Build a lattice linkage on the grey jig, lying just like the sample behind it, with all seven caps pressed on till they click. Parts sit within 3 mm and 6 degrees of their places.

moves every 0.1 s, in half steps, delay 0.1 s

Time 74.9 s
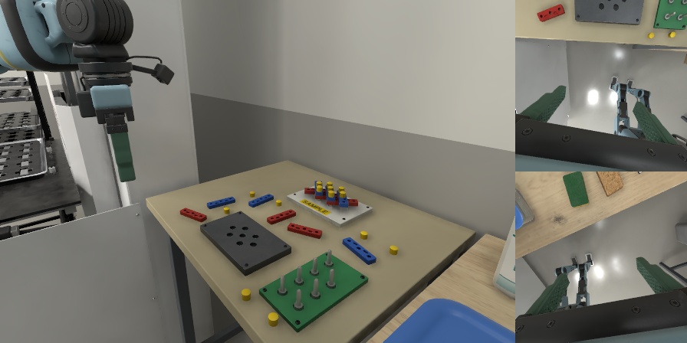C521 R547522208499600500543500410110e499483150 L444534364500600501544501410110e371494381

hold
B501500495
B502501484
B504501468
B507502453
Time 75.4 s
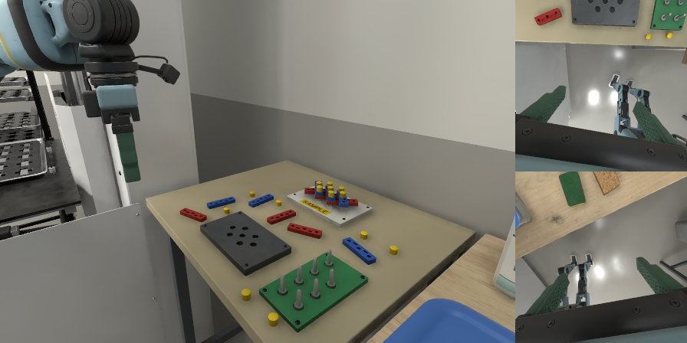C521 R546522204499600500541500409110e498483149 L448534363500600501541501409110e373494382

B509502441
B510502433
B510502429
B510503429
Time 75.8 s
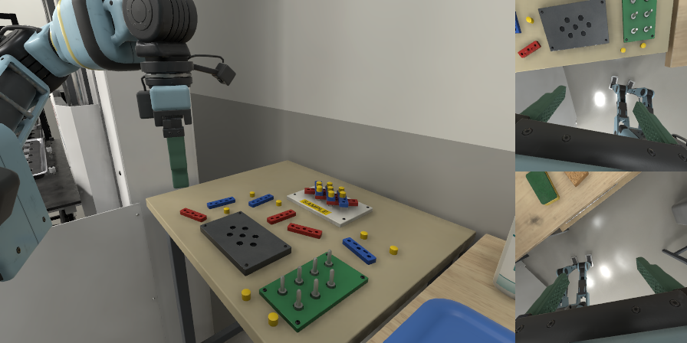C521 R539522184499600500523501403110e483483138 L472534357500600501524501403110e399494389

B509503434
B508502442
B506501453
B504501468
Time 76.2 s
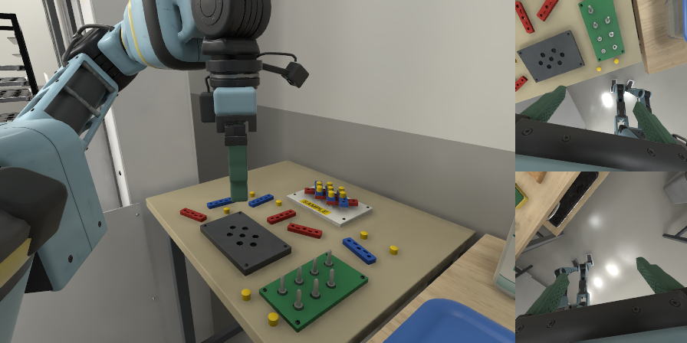C521 R527522163499600501505501400110e463483129 L494534347500600501505501400110e430494391

B502501484
hold
hold
hold
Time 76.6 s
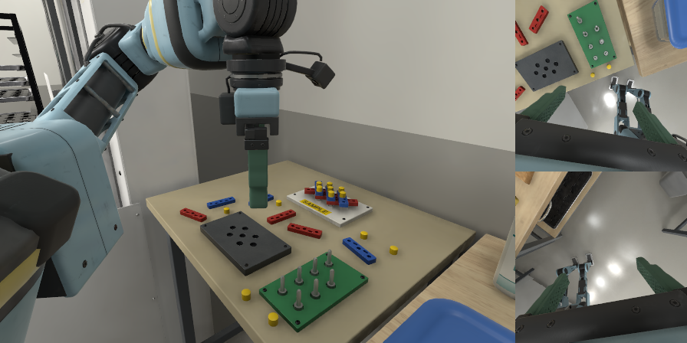C521 R524522159499600501500501400110e456483127 L499534344501600501501501400110e440494391

hold
hold
hold
L502516503500490500460
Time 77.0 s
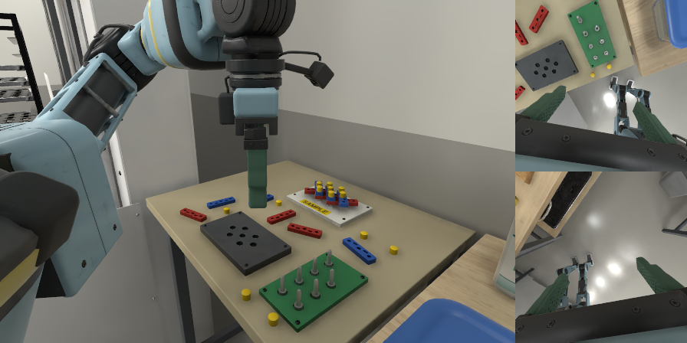C521 R524522159499600501500501400110e456483127 L499534344501600501501501400110e439494391

L508534507500478500460
L517562512498464501460
L522586515498452501460
L525604519500448500460
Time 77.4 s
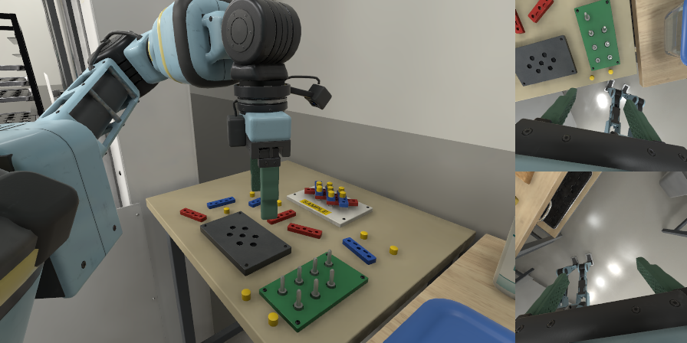C521 R524522159499600501500501400110e456483127 L501544346500600500521500402070e440497392

L526608520500450500460
L526604520500456500470
L522596518500464500500
L516572513500478500500
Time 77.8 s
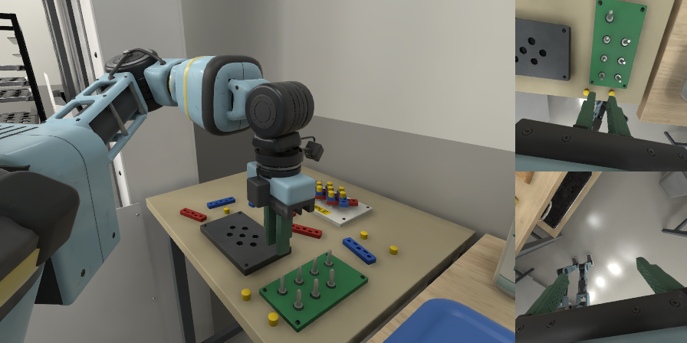C521 R524522159499600500500500400110e456483127 L507567350500600500553500415018e444503394

L512546509
L507522505
hold
hold
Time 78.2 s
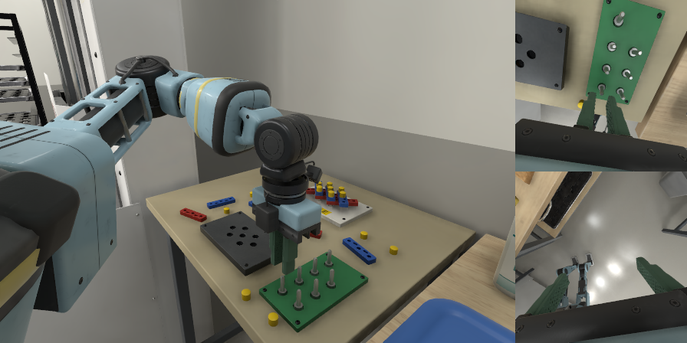C521 R524522159499600500500500400110e456483127 L509575352499600500558500419018e447505395

hold
L500516497
L500534497
L500536500
L500528500
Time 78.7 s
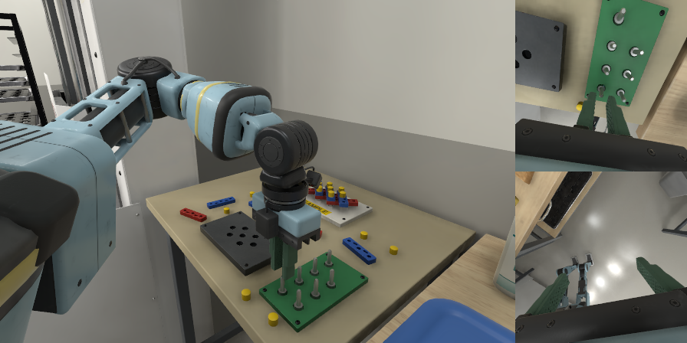C521 R524522159499600500500500400110e456483127 L509579351500600500558500419018e448506395

L500516500
L500506500500500500482
hold
L500500500
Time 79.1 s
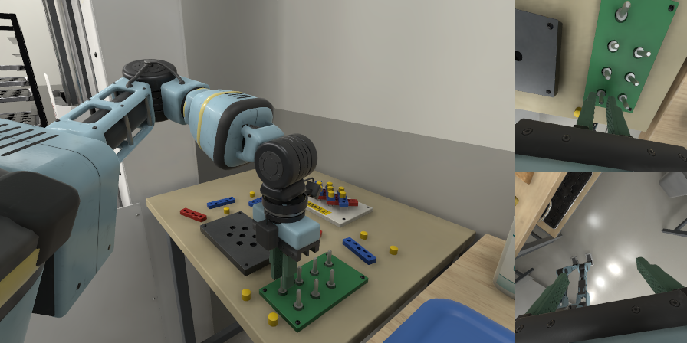C521 R524522159499600500500500400110e456483127 L509583351500600500558500419018e449507395

hold
L500496500
L500480500
L500460503
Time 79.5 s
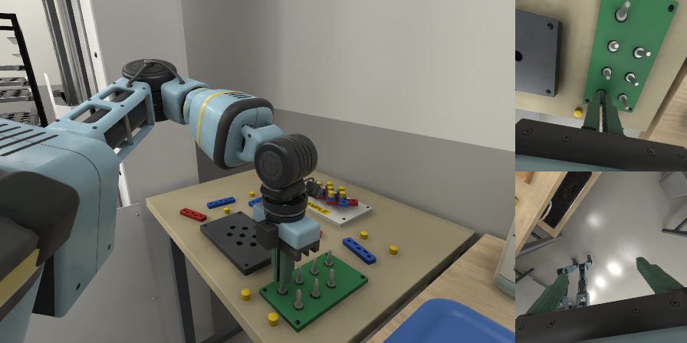C521 R524522159499600500500500400110e456483127 L509583351500600500558500419006e449507395

L496444514
L490442526e464526513
L486462537e462554520
L485486542e467554516
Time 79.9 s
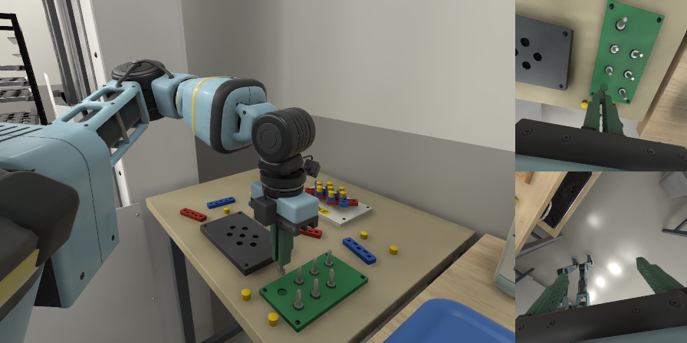C521 R524522159499600501500501400110e456483127 L508572354500600500558500419006e444509396

L487498541e465518507
L487500541503500500500e463474496
L483498546e460444485
L471498574e440426476
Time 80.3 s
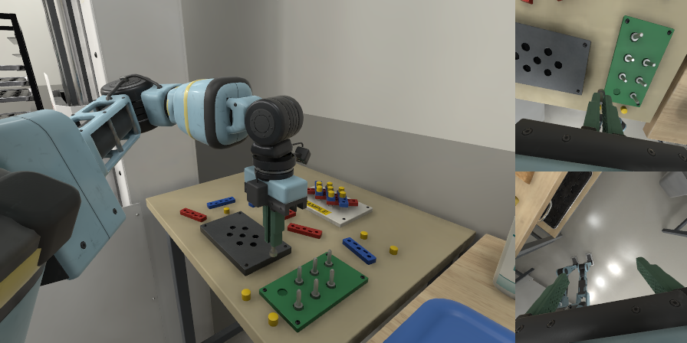C521 R524522159499600501500501400110e456483127 L505570363500600500558500419006e436513398

L462500604
L457500620
L456500619
L462508601
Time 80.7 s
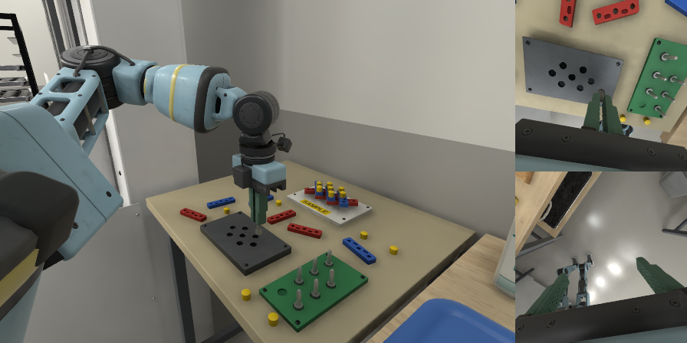C521 R524522159499600501500501400110e456483127 L498570383500600499558499419006e423500393

L472520578
L483532546
L492536519
L498526504
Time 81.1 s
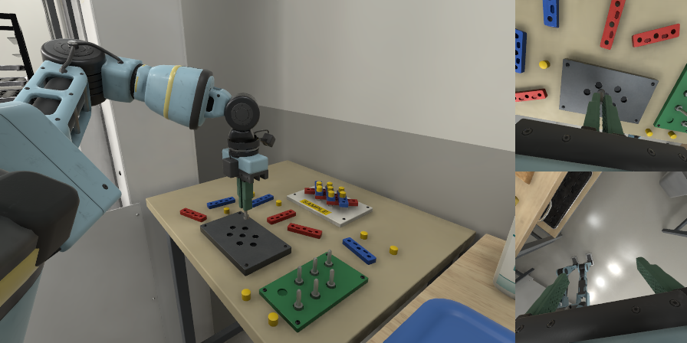C521 R524522159499600501500501400110e456483127 L491574400500600500558500419006e418499391

L502510499
hold
hold
L497500500505500491500
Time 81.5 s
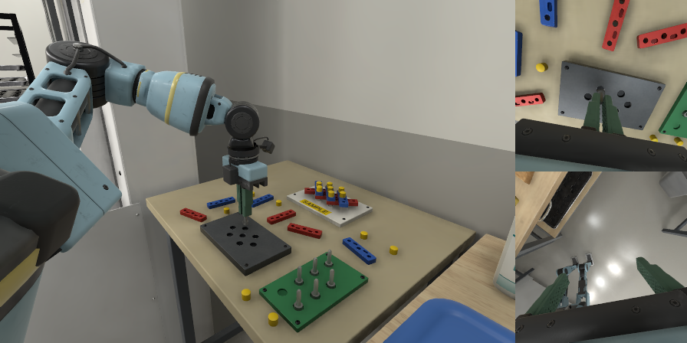C521 R524522159499600501500501400110e456483127 L491577400500600500558500419006e418500392

L496502498512500483500
L496506498510500487500
L499512498503500495500
L500516500
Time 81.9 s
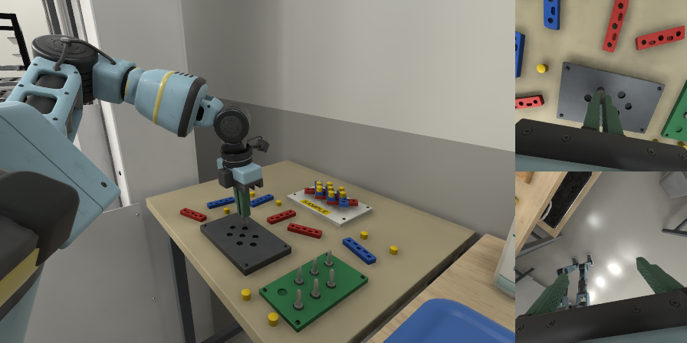C521 R524522159499600501500501400110e456483127 L490578400508600506558500419006e414497390

L500516500
L500514500
L500512500
hold
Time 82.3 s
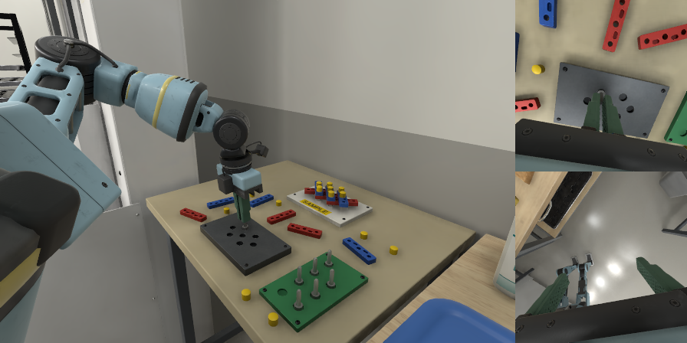C521 R524522159499600500500500400110e456483127 L490581400508599506558500419006e415498390

hold
L500500500
hold
L500500500500500500511
hold
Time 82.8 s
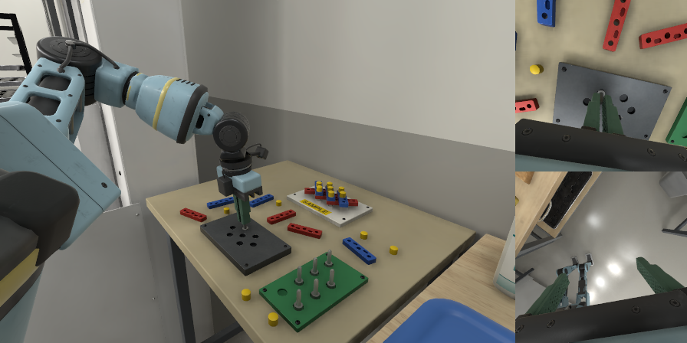C521 R524522159499600500500500400110e456483127 L490582400508599506558500419006e415498390

hold
hold
L500498500
L500486500
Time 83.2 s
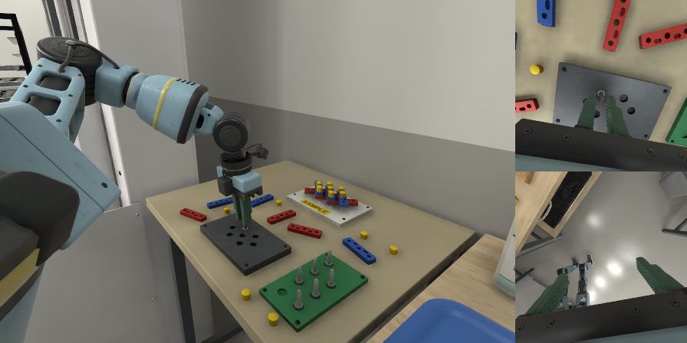C521 R524522159499600500500500400110e456483127 L490582400508600506558500419017e415498390

L503472498
L512470480
L527478456498500501500
L544490427497500505500
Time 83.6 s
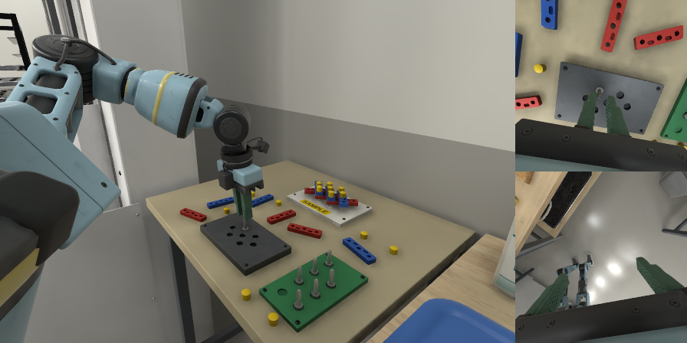C521 R524522159499600500500500400110e456483127 L491577399508599506558500419017e415497390

L559498407495500507500
L563502399495500507500
L562502400497500505500e583586537
L546500423497500502500
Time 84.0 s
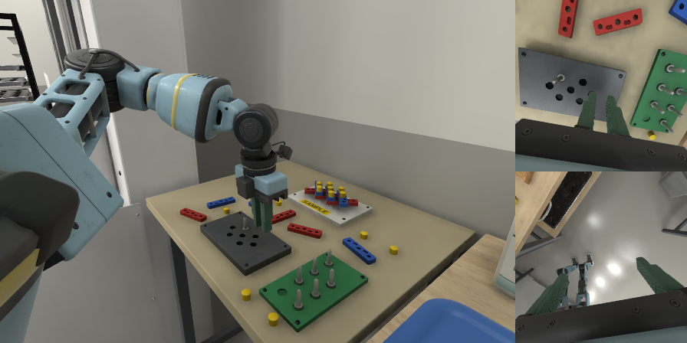C521 R524522159499600500500500400110e456483127 L503576380504600503558500419017e427504395

L532500450497500502500
L523500464
L520502467498500501500e548634506
L521502468e559640491
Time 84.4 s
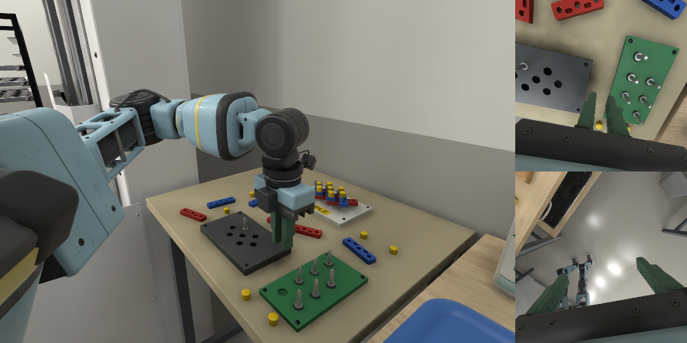C521 R524522159499600500500500400110e456483127 L511576368502600502558500419017e440524400

L522500467498500501500e562614482
L523502464e559570479
L521504463500500503500e549542482
L516504475e536518487
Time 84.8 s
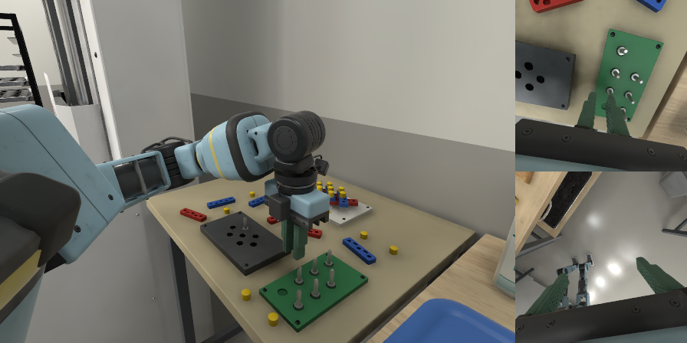C521 R524522159499600500500500400110e456483127 L515576361501600500559500419017e452548397

L507502489
hold
hold
L498514501e491488505
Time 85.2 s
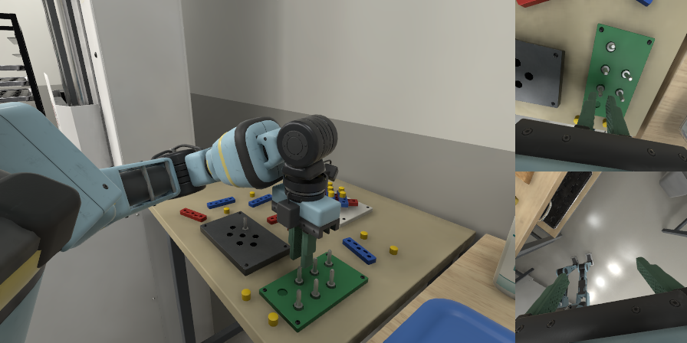C521 R524522159499600500500500400110e456483127 L517577357500600500559500419017e457551395

L498528501e482480509
L497528502
L498522501
L500514500
